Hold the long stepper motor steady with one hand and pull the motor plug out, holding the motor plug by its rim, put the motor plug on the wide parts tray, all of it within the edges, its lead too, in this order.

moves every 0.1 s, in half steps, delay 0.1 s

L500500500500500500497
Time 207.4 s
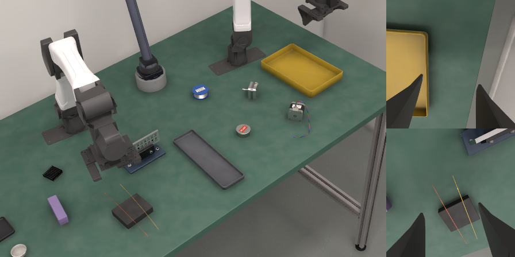C542 R426770512500600500587500549075 L579770667501600501587499549075

R516500509497496497500 L497500487500496500500
R540500523495492493500 L494500469500490503496
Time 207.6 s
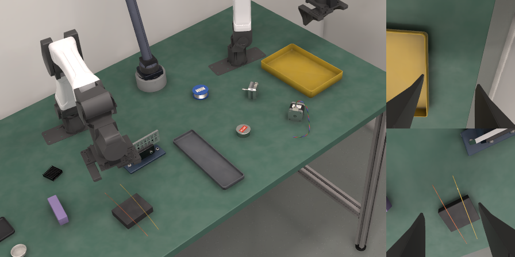C542 R427770512501600499587500550075 L579770666501600501587499550072

R566502540492486488500 L490502450500484503500
R587502552489482483500 L487504434502478504496
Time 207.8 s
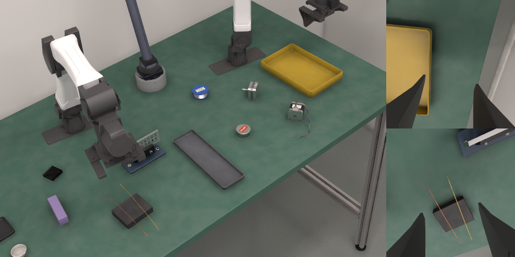C542 R430770514503600498585499552075 L578770663500600501585500553068

R602502562485480480500 L485504425500474506500
R608502570485478480500 L485504422500472506495
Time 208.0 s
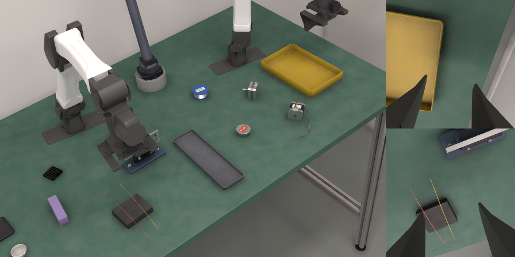C542 R441771521511599493581496559075 L577771655498600501580501561064

R611504573488478480500 L483504421500472506500
R610504571488478480500 L480504418502472507496
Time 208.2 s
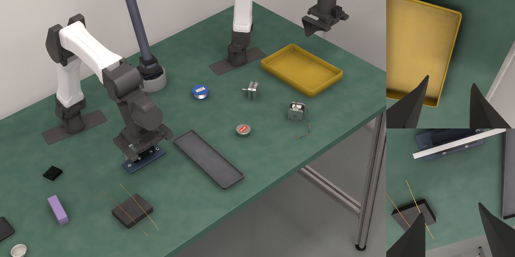C542 R449771526516598490577494563075 L576771650497600501575502566059

R607506572487478478500 L480504415502472507500
R603508570485478480500 L480504415500472506496
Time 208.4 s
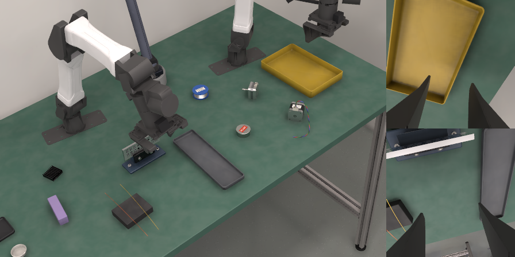C542 R460771532523596487572492569075 L574771642494600501569503572055

R603510570485478480500 L478504414500470506500
R603508570485478480500 L477504413500470506495
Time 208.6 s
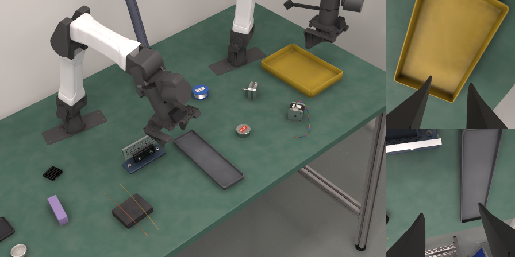C542 R472773540532593484565491576075 L571772632492600500560505580051

R604510569487478478500 L477504413502470507500
R606516570488478480500 L478506411502472507496
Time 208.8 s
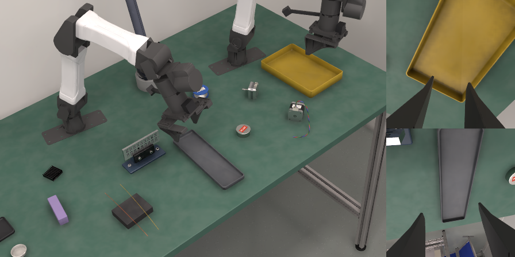C542 R479773545538591483560490579075 L570772626491600500554505584046

R606520570487478481500 L481506411500472506500
R604520572487478481500 L482504412500472506495
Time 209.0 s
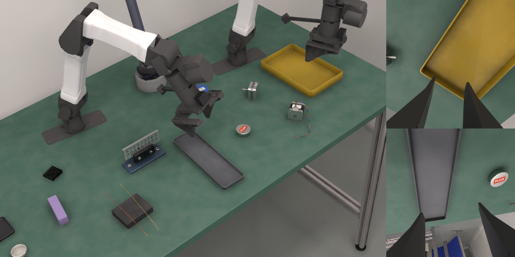C542 R491775553546587482552490585075 L568773616488599499544506589042

R607518572485478480500 L482504412500470506500
R608516570485478480500 L484502413502470507496
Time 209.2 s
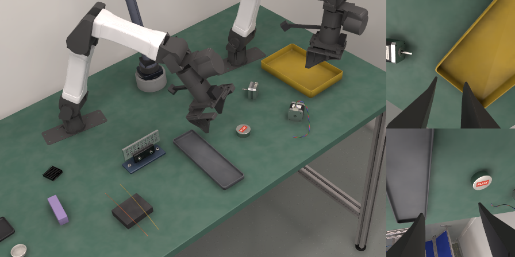C542 R501777559553583482545491589075 L566773608487599498536506593037

R608518570485478480500 L483502415500472506500
R609522573487478478500 L482504419500472506497
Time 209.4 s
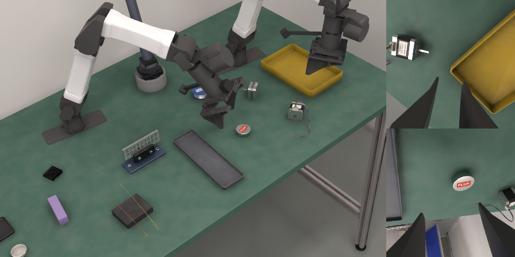C542 R511778566559578482538493592075 L565773600485599497527507596033

R603524570487478481500 L482504425500474506500
R596522563487480481500 L485504430500476506500
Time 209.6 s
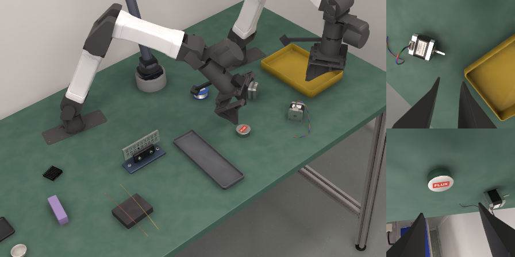C542 R519780571564575483533494594075 L563774594484599496520507598030

R587518555489482483500 L489502439500480506500
R578516550490484484500 L491504445500482506496
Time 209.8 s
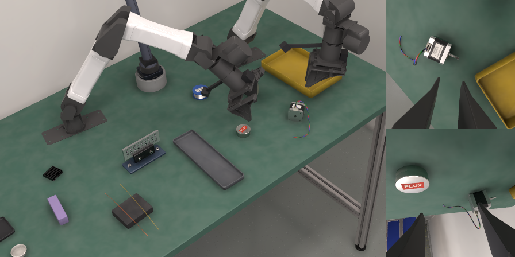C542 R529782577571569485525496597075 L562774587482598495512507599030

R568512544492486488500 L494504451500484503500
R555510533492488491500 L493506458500488503500
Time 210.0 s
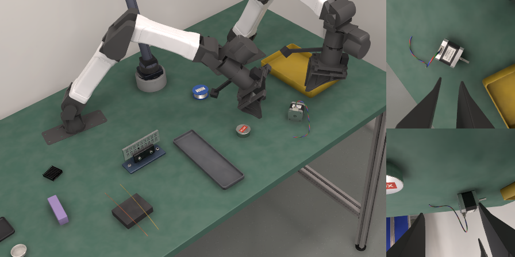C542 R536784582574566486520498598075 L561774582482598494506507600026

R538508524495492493500 L493504471500492503500
R521504512 L496502483
